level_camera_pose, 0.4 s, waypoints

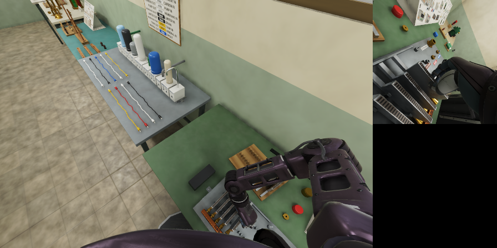R 222 696 42, -12 97 -20, 71 -5 -70, 4, tips 14 33 102, 19 51 104, 3 50 104, -9 34 55, -18 32 50. Base. Camera 795, 0 80 59, 100 0 0
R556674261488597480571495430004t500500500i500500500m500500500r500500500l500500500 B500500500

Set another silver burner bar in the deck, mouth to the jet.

R556677261488597480571495430000t501510496i500494498m501496498l501500500
